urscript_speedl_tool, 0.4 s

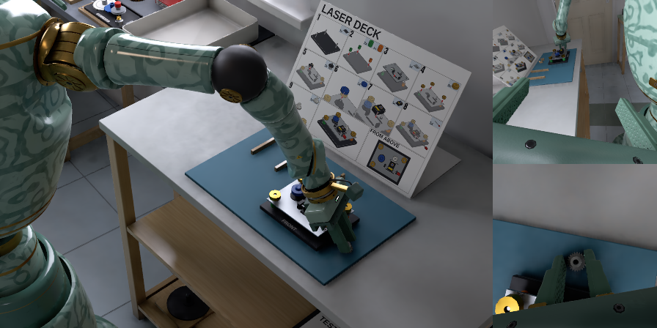R 199 1165 1112, 43 88 -20, -42 -1 -91, 24. L -468 939 1586, 72 22 -66, -68 39 -62, 110. Base. Camera 1195, 0 65 76, 100 0 0

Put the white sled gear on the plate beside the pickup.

speedl(in_tool([0.001, 0.000, 0.000, 0.01, 0.00, -0.02]), a=5) # right
rq_move(254) # right
speedl(in_tool([0.000, 0.000, 0.000, 0.00, 0.00, 0.00]), a=5) # left
rq_move(0) # left
set_base([0.000, 0.000, 0.000])
